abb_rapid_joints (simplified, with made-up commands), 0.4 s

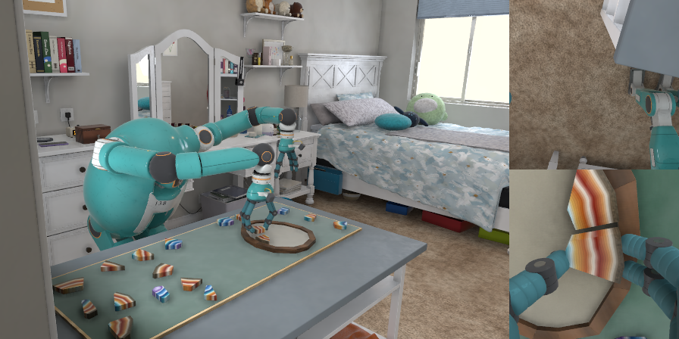R joints 118 39 -69 67 -92 99 -8, 613 -71 54, -1 -5 -100, -47 -88 5, 37, tips 0 -27 146, 12 27 146, -12 28 147. L joints 58 106 -16 112 -73 95 -57, 428 406 110, 0 0 -100, 0 -100 0, 126, tips 0 75 145, 12 -74 147, -12 -74 147. Torso joints 342. Base. Camera 1334 -1151 575, -55 80 -25, 82 57 2
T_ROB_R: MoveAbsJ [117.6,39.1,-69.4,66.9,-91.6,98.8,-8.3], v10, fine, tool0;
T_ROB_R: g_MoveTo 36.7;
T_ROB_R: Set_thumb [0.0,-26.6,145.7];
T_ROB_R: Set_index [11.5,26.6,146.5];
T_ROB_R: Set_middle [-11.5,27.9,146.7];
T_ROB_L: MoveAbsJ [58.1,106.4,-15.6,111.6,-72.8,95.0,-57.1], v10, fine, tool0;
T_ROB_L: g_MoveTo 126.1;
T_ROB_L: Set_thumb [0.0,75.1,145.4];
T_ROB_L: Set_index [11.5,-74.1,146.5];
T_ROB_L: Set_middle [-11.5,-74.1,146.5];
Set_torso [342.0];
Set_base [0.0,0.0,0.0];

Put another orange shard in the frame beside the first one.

T_ROB_R: MoveAbsJ [115.8,39.9,-69.3,68.5,-92.1,96.7,-7.6], v40, fine, tool0;
T_ROB_R: g_MoveTo 22.0;
T_ROB_R: Set_thumb [0.0,-14.8,142.3];
T_ROB_R: Set_index [11.5,17.0,143.9];
T_ROB_R: Set_middle [-11.5,18.0,144.7];
T_ROB_L: MoveAbsJ [58.2,106.4,-15.6,111.6,-72.8,95.0,-57.0], v10, fine, tool0;
Set_base [-0.1,-0.1,0.0];
